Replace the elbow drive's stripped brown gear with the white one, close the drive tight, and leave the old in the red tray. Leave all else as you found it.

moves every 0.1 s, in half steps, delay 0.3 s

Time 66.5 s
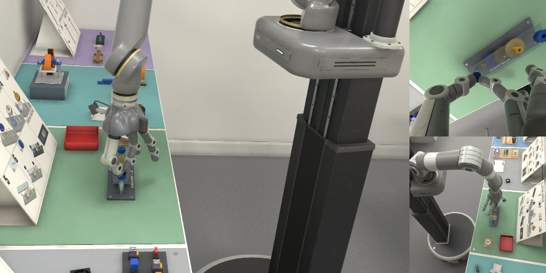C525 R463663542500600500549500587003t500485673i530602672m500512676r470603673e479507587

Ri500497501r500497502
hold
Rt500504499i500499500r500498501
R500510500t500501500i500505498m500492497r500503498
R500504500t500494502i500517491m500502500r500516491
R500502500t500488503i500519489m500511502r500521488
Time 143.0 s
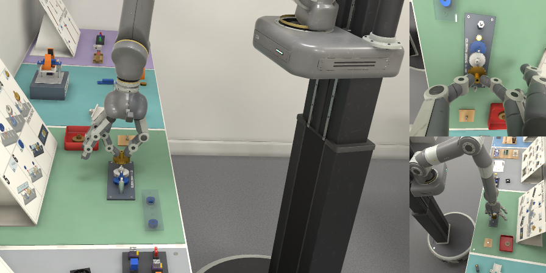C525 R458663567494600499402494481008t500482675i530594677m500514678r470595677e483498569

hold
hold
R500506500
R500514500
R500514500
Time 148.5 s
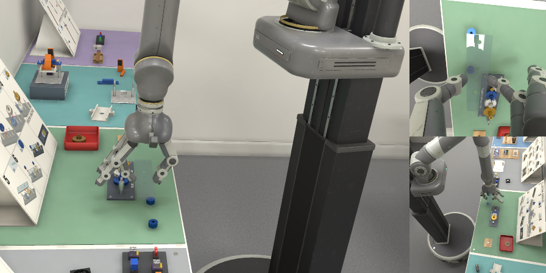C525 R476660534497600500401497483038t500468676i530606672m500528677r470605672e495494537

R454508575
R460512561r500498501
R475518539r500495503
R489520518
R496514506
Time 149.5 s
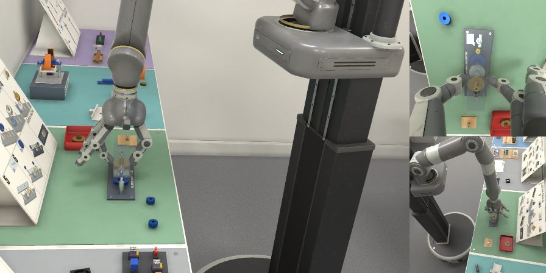C525 R459665560498600500401498485038t500468676i530606672m500528677r470601674e483499562

R500506502
R500506502
R500506498
R500506498
R500508500
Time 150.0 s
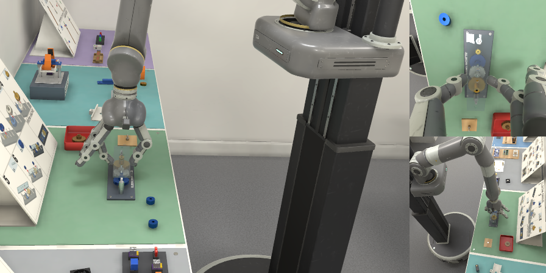C525 R459666560498600497401498486038t500468676i530606672m500528677r470601674e482501565

R500506502
R500504500
hold
hold
hold
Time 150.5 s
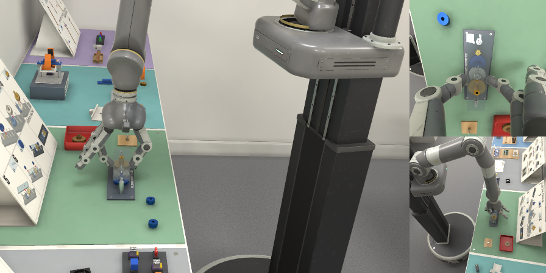C525 R459668560498600497401498486038t500468676i530606672m500528677r470601674e481502566

R500504500
R500508500
R500508500
R500508500t500515496m500479494
Rt500505499i500501500m500493499
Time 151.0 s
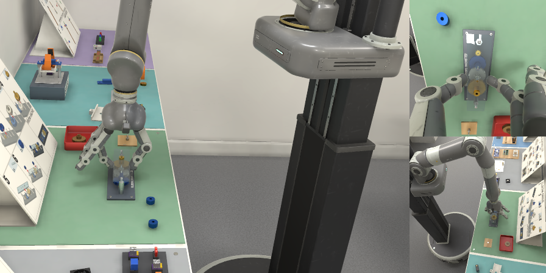C525 R460669560498600497401498486038t500468676i530606672m500528677r470601674e481503565

R500502500500500498500t500499500m500501500
R500502500t500498500m500502500
Rt500497500i500501500m500502499
Rt500496500m500503500
Rt500494500i500508494m500506500r500511493
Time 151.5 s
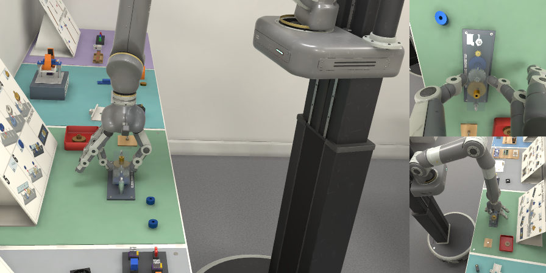C525 R459670560499600497401499486041t500466676i530606671m500530678r470601674e480504565

Rt500496500i500511491r500514491
Ri500511492r500514491
R500496500i500510493r500512491
R500482500i500514489r500509493
R504468498500496500500t500504500m500496500r500508493
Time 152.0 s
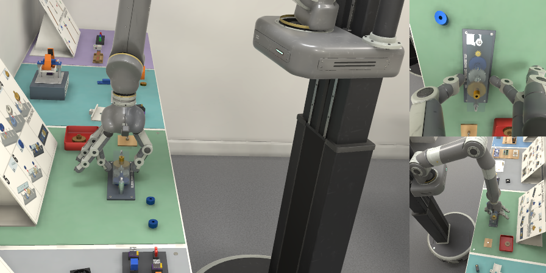C525 R459670560499600497401499486052t500461676i530611668m500537678r470614666e480504565

R516462484500482500500t500507500m500494500
R529464463500464500500t500505499i500501499m500493499r500502498
R546478445502446500500t500502500i500501499m500498500r500501499
R558492432504432500500t500505500m500496500r500501499
R562500428504428500500
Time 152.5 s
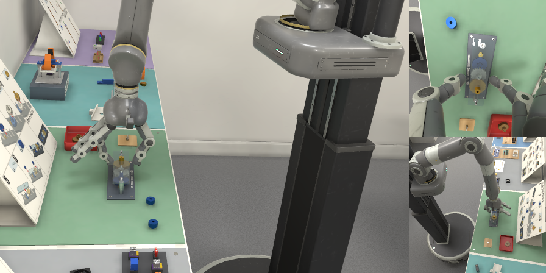C525 R462663557499600497403498476045t500464676i530624657m500533678r470624658e483499565

R560508430502430500500
R550524441502440500500t500503499i500499501m500495499r500499500
R539538455502456500500t500510497i500494505m500484495r500495504
R523540473502476500500t500502500i500499501m500497500r500500501
R510532490500490500500t500509498i500496504m500489497r500497503
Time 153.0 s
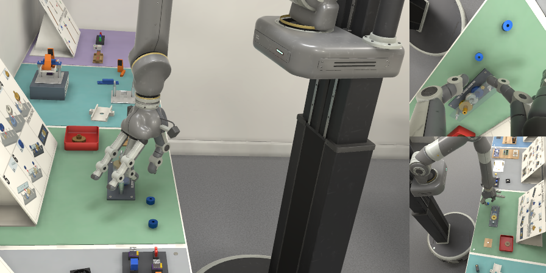C525 R478663539500600499437499423036t500470676i530625657m500528678r470625657e489495548

R502518500t500497502i500503497m500507503r500503498
Ri500502498m500506502
hold
hold
R500508500
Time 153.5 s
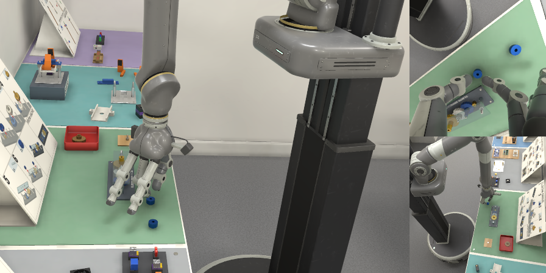C525 R482671534500600500451500413022t500475675i530622659m500520676r470623658e489503537

R500516500t500499500
R500522500
R500522500t500505500m500497500
R500518500m500496500
R500514500
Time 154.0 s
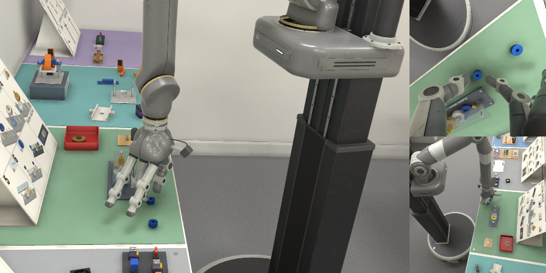C525 R482674534500600500451500413031t500472676i530624657m500526678r470625657e488506537

R500508500t500505500m500496500
Rt500505500m500496500
Rt500505500m500496500
Rt500501500m500500501
Rt500504498i500498501m500494498r500499501
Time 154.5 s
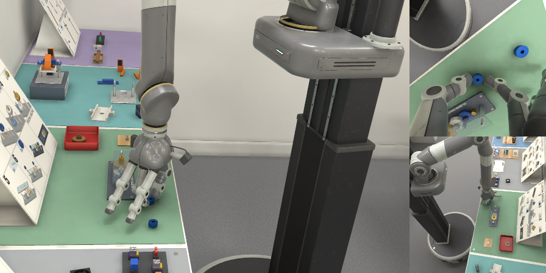C525 R482677534500600500451500413021t500477676i530624657m500522678r470625657e487509536

Rt500508497i500493506m500487495r500495504
Rt500511495i500493506m500482492r500491508
Rt500510496i500492506m500483493
R500498500t500511496i500492506m500483494r500492506
R500482500i500492506r500492506
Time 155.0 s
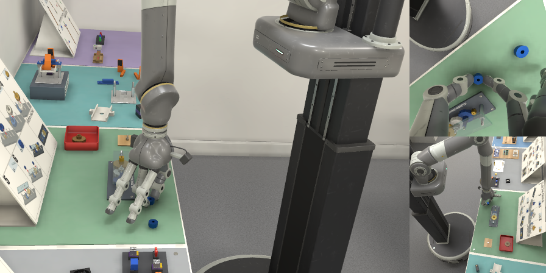C525 R482677534500600500451500413016t500480676i530619661m500519677r470620661e487509536

R500462502500496500500i500492505r500492506
R494440510500486500500i500492505r500492505
R491428518500472500500i500492505r500495503
R481436535500446500500i500492505r500499501
R471452553500422500500i500492504r500497502
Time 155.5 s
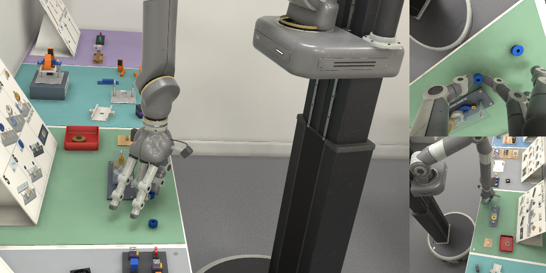C525 R482671534500600500453500412016t500480675i530609669m500519678r470610669e488505537

R466474563500410498500
R466492565502408498500i500495502r500499501
R466500563500406500500e482502571
R466500563500406500500e484504578
R462500567500400500500i500498501r500502499e485506596
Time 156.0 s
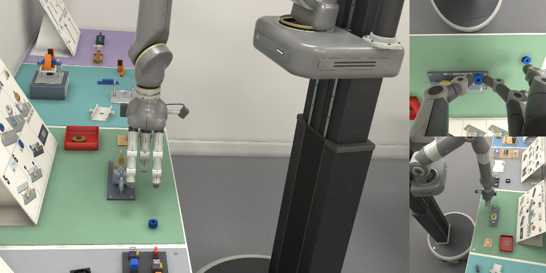C525 R475658547500600500517500402016t500480675i530598675m500519678r470604673e489492554

R464500569500404500500e489510602
R468500563500412502500e495512600
R470502555500418502500e501516598
R469506553500422500500e503520590
R469510553500426500500e504522580
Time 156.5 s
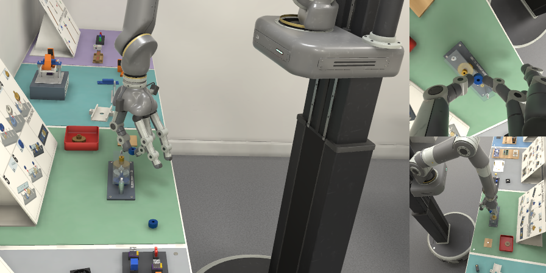C525 R464658566500600500592500462016t500480675i530595676m500519678r470606671e485494584

R477516539500444500500e500526554
R489522520500466500500e495524526
R494516508500484502500e494514506
R498506502e498504498
Re500500496
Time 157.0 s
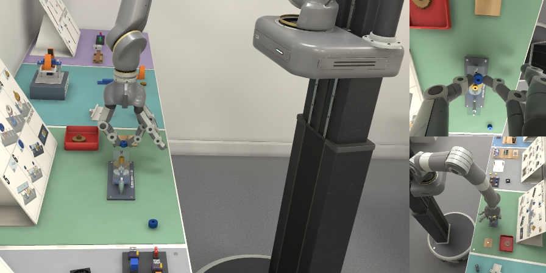C525 R458661578500600500598500518016t500480675i530595676m500519678r470606671e485500601

hold
hold
hold
R500502500
R498504498
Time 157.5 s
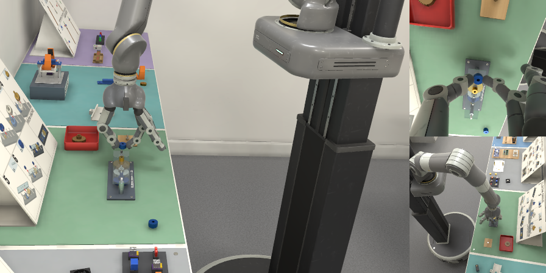C525 R457663578500600500598500522016t500480675i530595676m500519678r470606671e484502602

hold
R498502500500498498500
R500504500
R500504500
R500504498
R500504498
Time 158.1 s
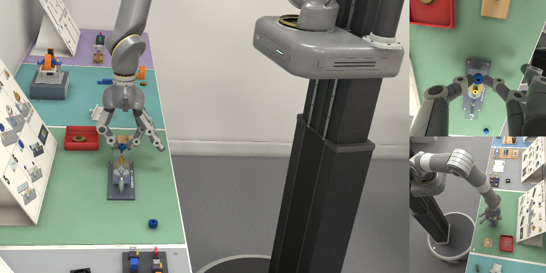C525 R457663578500600500597500522016t500480675i530595676m500519678r470606671e484503603

R500504500
R500504500
R502504500500502500500
R502502502500518500500
R502502502500542500500
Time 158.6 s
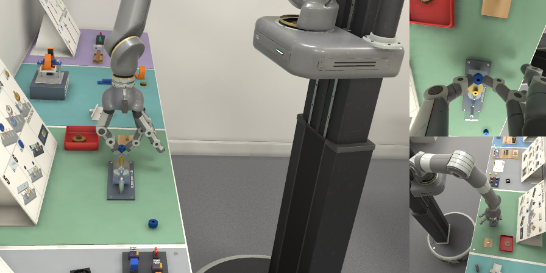C525 R457665578500600500597500523016t500480675i530595676m500519678r470606671e483504603

R500502500500570500500
R500502500500598500500
R500502502500610500500
R500500502500614500500
R500500500502614500500
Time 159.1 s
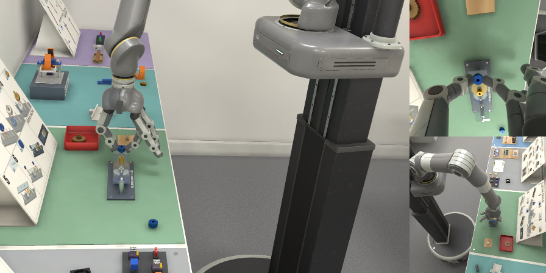C525 R457665578500600500598500481016t500480676i530595676m500519677r470606671e483503598

R500502500502612500500
R500502500500612500500
R500500502500612500500
R500500502500612500500
R500502502500612500500
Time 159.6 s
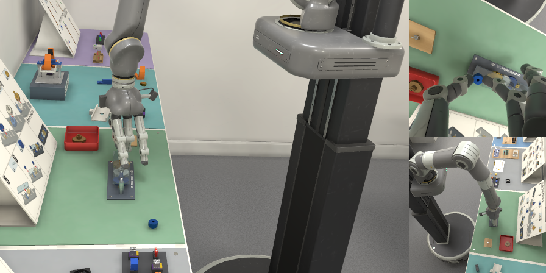C525 R457665578500600500527500404016t500480676i530595676m500519677r470606671e482501588

R500500500500612500500
R500500500502612500500
R500502502502612500500
R500500502500612500500
R500500500500610500500
